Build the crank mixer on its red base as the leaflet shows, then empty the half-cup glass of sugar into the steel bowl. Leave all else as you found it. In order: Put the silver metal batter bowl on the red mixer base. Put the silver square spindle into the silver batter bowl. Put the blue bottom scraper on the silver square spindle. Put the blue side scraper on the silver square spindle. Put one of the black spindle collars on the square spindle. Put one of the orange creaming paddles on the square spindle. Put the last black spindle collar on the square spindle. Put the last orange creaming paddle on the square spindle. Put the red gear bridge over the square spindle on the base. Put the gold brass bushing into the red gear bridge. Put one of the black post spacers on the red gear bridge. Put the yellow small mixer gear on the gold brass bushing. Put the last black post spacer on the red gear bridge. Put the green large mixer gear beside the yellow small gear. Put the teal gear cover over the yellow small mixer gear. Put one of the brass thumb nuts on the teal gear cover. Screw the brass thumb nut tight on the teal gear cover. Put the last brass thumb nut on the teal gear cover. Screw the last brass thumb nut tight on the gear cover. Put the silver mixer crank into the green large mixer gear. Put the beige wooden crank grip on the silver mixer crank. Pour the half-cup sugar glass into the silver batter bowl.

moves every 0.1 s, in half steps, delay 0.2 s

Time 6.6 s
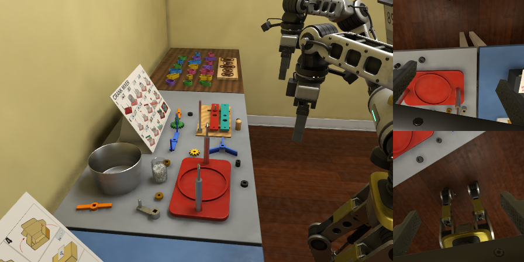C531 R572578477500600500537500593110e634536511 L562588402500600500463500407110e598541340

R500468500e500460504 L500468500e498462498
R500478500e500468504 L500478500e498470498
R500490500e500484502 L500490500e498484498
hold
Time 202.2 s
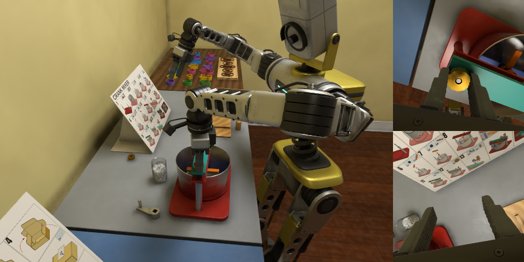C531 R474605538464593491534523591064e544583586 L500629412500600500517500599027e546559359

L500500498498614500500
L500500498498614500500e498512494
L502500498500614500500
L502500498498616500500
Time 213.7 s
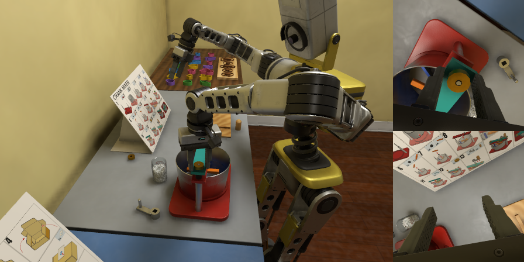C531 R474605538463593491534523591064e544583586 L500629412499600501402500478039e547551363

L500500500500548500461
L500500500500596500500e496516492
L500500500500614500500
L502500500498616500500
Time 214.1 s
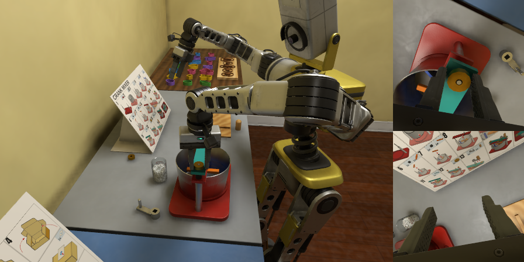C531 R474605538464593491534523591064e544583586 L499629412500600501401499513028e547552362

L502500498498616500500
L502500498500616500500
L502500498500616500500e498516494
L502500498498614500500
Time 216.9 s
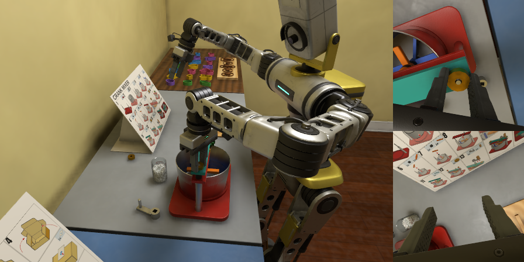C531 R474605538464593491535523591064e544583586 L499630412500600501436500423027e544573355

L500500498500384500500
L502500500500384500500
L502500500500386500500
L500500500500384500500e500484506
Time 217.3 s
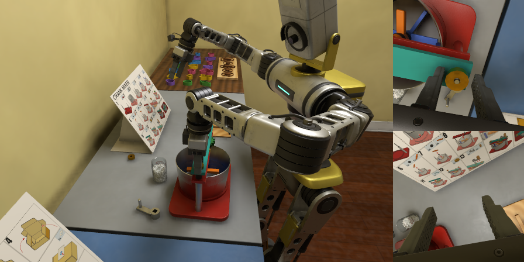C531 R474605538463593491534523591064e544583586 L500629412499600500509500400039e544571355

L500500502500384500500
L500500502500384500500
L500500500502386500500
L500500498502386500500e504484502
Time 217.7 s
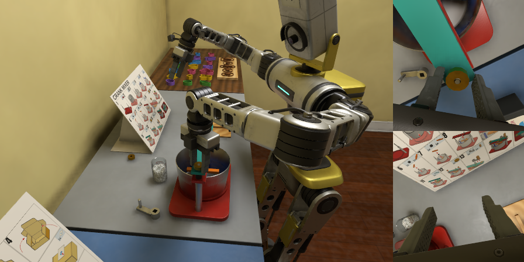C531 R474605538464593491535523591064e544584586 L500629412500600499581500442039e544568356

L500500498500384500500
L500498500500384500500
L500500502502384500500
L500500500500384500500e502484504
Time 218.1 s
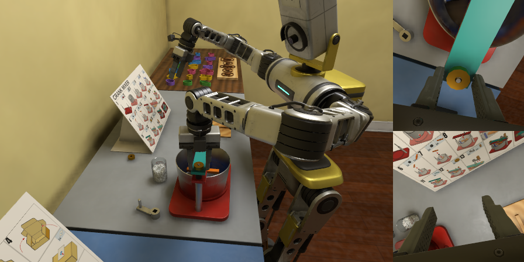C531 R474605538463593491534523591064e544584586 L500629412501600499597500524039e545565357

L500500500500386500500
L500500502500386500500
L500500500500384500500e504482506
L500500500500384500500
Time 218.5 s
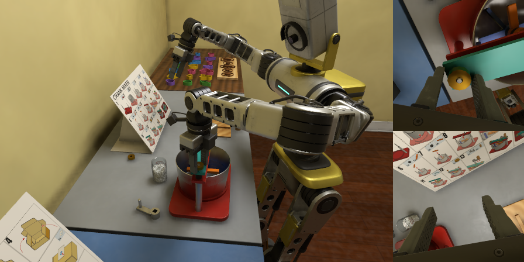C531 R474605538463593491534523591064e544583586 L500629412501600500545500589039e545562358

L500500500500386500500
L500500500500386500500
L500500500500384500500e506478506
L500500502500384500500
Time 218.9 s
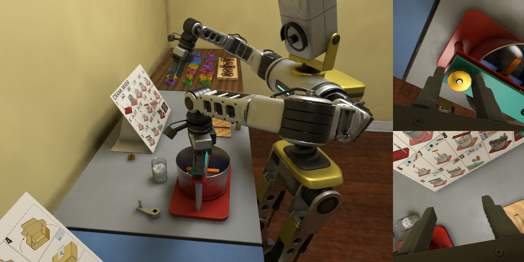C531 R474605538464593491535523591064e544584586 L500629412501600500461500592039e546559359

L500500500500386500500
L500500500500386500500
L500498500500384500500e506472514
L500500500500392500500
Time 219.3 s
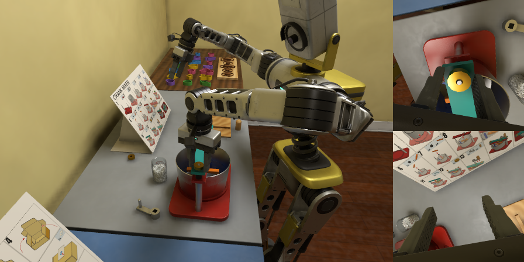C531 R474605538463593491534523591064e544583586 L500629412500600501405500530039e547554361

L500500500500432500500
hold
hold
hold
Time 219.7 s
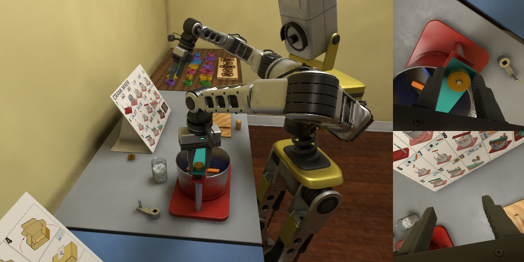C531 R474605538464593491535523591064e544584586 L500629412500600500402500478039e547551363

L500500500500548500461
L500500500500596500500
L500500500500614500500
L502500500500610500500
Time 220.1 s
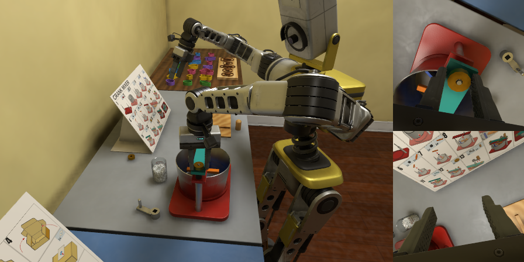C531 R474605538464593491535523591064e544584586 L499629412500600501401500513028e547553362

L502500500500584500500e498510494
L502500498500554500500
L502500498500540500500
L502500498500538500500
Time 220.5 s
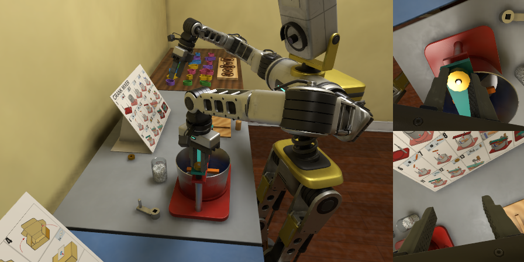C531 R474605538463593491534523591064e544583586 L499629412500600501428500569027e546556360

L502500498500538500500
L502500498500544500500
L502500498500570502500
L502500498500598502500
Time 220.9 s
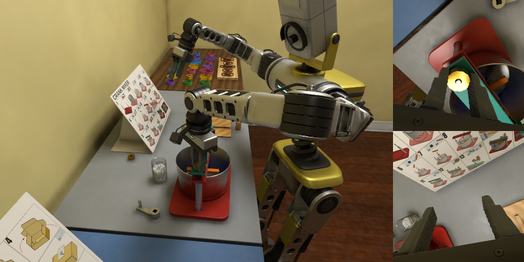C531 R474605538464593491535523591064e544583586 L499629412501600501452500588027e546558359

L502500498500612500500
L502500498498614500500e498512496
L502500498498614500500
L502500498498616500500
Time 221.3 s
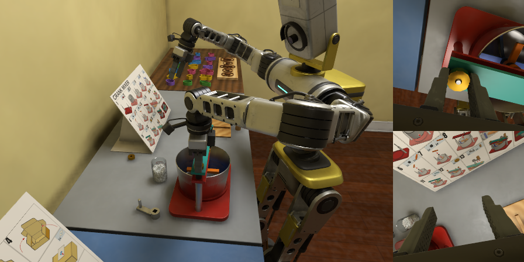C531 R474605538464593491535523591064e544583586 L499629413501600501518499598027e545561358

L502500498498616500500
L502500496498616500500e500508496
L502498496498616500500
L502498496498610502500
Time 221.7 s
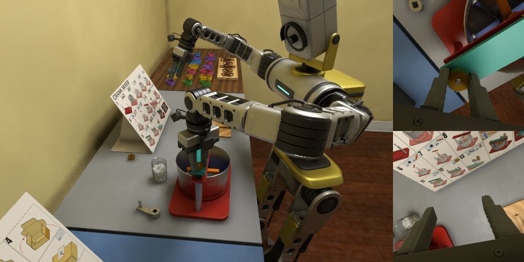C531 R474605538464593491535523591064e544583586 L499630413501600500591499540027e545565357

L502498496498582502500
L502498498498554500500
L502500500500498500500
hold
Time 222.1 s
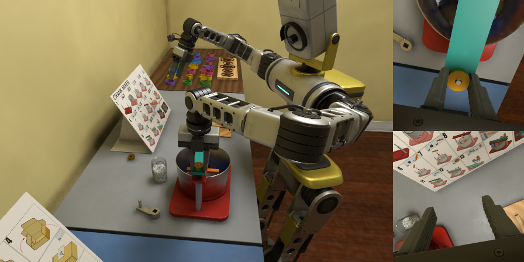C531 R474605538464593491535523591064e544583586 L499630413500600500598500479027e544567356

hold
hold
hold
R514500484498510500500 L502500500500498500537
R528500468494520500500 L502494500
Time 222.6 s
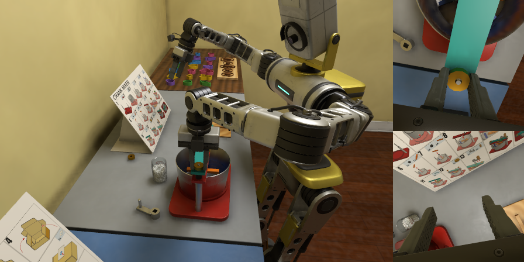C531 R474605538464593491534523591064e544583586 L499630413500600500599500487027e544567357

R538498456492528500500 L500474498
R545498449490534500500 L500452496500498502500
R547500445488536500500 L506448474500498506500
R549500445488536498500 L513456450498500512500
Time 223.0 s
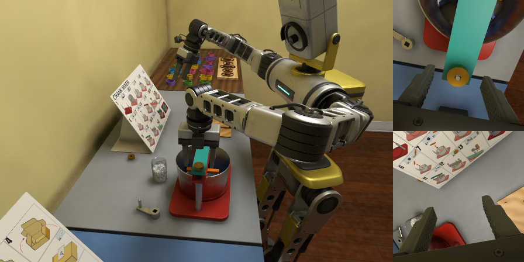C531 R482605529462592493552528581064e543583585 L500624412500600500599500488064e545565356

R549498443488538498500 L519466424498500514500
R547500443488538500500 L523472410496500514500e581500445
R547500445488536500500 L525476402496500514500e587508447
R547500445486536500500 L525476402496500516500e589518451
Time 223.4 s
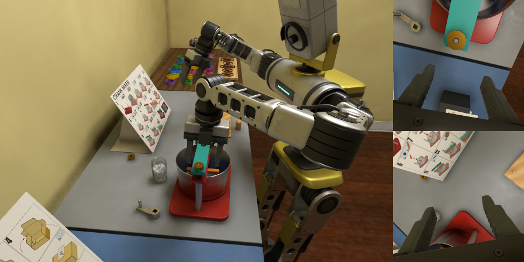C531 R492605517460592496572534561064e537581582 L504616397490599498599510488064e559564346

R545500443486536500500 L525478402498500516500e590526457
R543500440488536500500 L525478402498500514500
R541500438488536502500e437466443 L525480402496500514500
R537500436488538502500e441450435 L525478402496500514500
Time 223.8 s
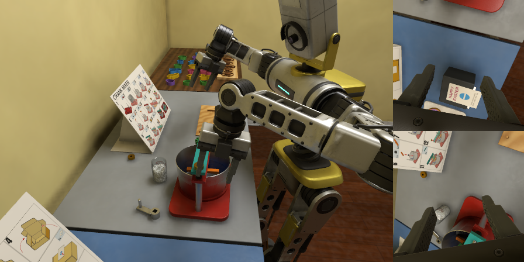C531 R502605504459591498585539536064e525577574 L509611376478598496597521488064e579570337

R531500434486538502500e451438429 L525478404496498514500
R523500430486536502500e459434426 L523480406496498514500
R511500430486536502500e461444418 L521484422496500512500
R499500428486536502500e469450418 L515486442498500510500
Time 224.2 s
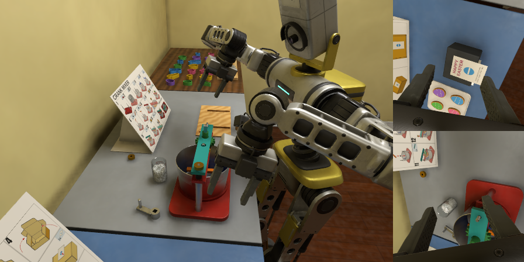C531 R509605490457590501590543508064e514564559 L515606355468594494594532487064e596578334

R481500432486536502500e481454428 L506492470
R467502440486536504500 L502498490
R453512451486536504500
R444524463486534504500
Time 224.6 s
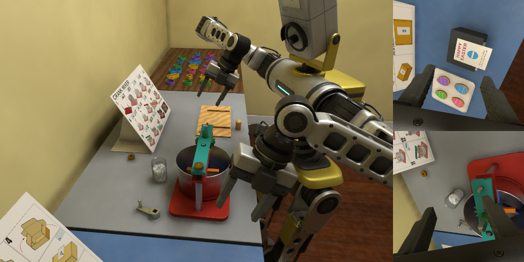C531 R506605476456590505587544479064e509555542 L517605347463593493592536487064e602581334

R440532475486534506500
R440538487484534506500
R440542497484534506500
R440544503486534506500
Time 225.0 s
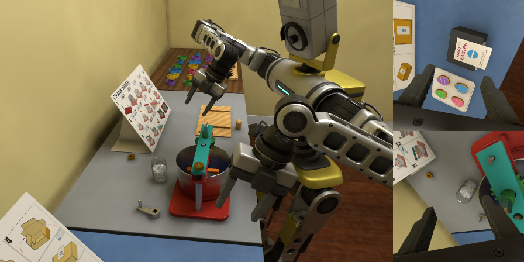C531 R495610470455589507579543456064e505558537 L517605347463593493593536487064e601581334

R442546507486534506500
R444548511486534506500
R446548513484534508500e496524508
R446548515484534508500e496526506
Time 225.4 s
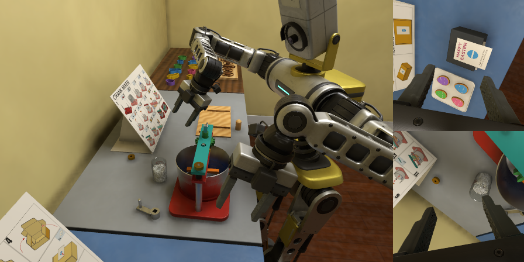C531 R481622471454588510560539430064e502567537 L517605347463593493593535487064e601581334

R448548515486534508500e492540504
R448550517486534508500e492546506 L500500500
R448548517484534508500
R448548519484534508500
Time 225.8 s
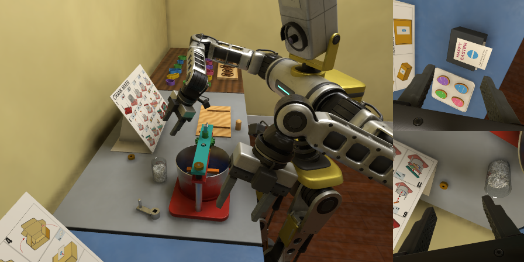C531 R470631473452587512540534415064e501572538 L517605347463593493593536487064e601581334

R448548519486534508500
R448550517486534508500
R450550517484532508500
R450548519484532510500
